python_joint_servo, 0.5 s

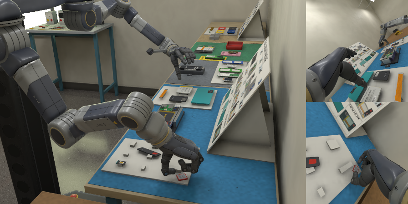R joints 6 39 14 74 19 -87 -46, 597 -252 15, 0 0 -100, 86 50 0, 18, tips 17 24 106, 17 70 107, 7 43 74, -10 40 66, -21 39 60. L joints 79 89 -128 78 -155 -64 -131, 476 303 117, 43 -64 -64, -36 53 -77, 96, tips 15 12 123, 21 -106 124, 4 -106 125, -13 -107 122, -28 -104 102. Torso joints 543. Base. Camera 749 -922 528, -29 87 -40, 95 30 -4
right.servo_j([0.113, 0.674, 0.237, 1.294, 0.329, -1.512, -0.806])
right.gripper.move(0.018)
right.move_thumb(0.017, 0.024, 0.106)
right.move_index(0.017, 0.070, 0.107)
right.move_middle(0.007, 0.043, 0.074)
right.move_ring(-0.010, 0.040, 0.066)
right.move_little(-0.021, 0.039, 0.060)
left.servo_j([1.385, 1.558, -2.238, 1.367, -2.697, -1.123, -2.280])
left.gripper.move(0.096)
left.move_thumb(0.015, 0.012, 0.123)
left.move_index(0.021, -0.106, 0.124)
left.move_middle(0.004, -0.106, 0.125)
left.move_ring(-0.013, -0.107, 0.122)
left.move_little(-0.028, -0.104, 0.102)
torso.move(0.543)
base.move(0.000, 0.000, 0.000)

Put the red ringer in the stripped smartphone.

right.servo_j([0.093, 0.663, 0.274, 1.273, 0.316, -1.485, -0.834])
right.move_thumb(0.017, 0.023, 0.106)
right.move_middle(0.007, 0.044, 0.073)
left.servo_j([1.386, 1.559, -2.238, 1.369, -2.697, -1.123, -2.279])
